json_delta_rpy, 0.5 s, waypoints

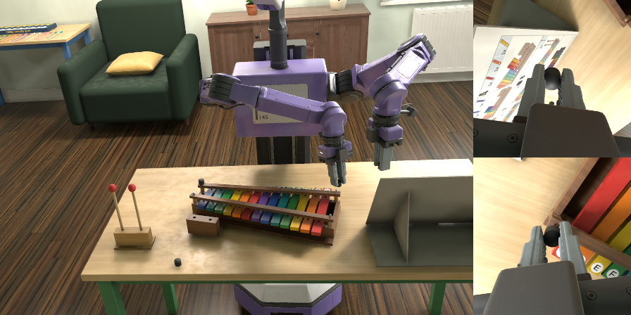R 409 183 128, 17 11 -98, 51 -86 -1, 19. L 538 286 261, 0 0 -100, -93 -36 0, 19. Base. Camera 1673 51 913, -87 -13 -48, -10 99 -8

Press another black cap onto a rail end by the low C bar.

{"right": {"position": {"x": 0.5, "y": -4.9, "z": -12.6}, "rotation": {"roll": -0.4, "pitch": -0.3, "yaw": 0.0}, "grip": 0.00}, "left": {"position": {"x": 0.0, "y": 0.0, "z": -0.1}, "grip": 0.00}}
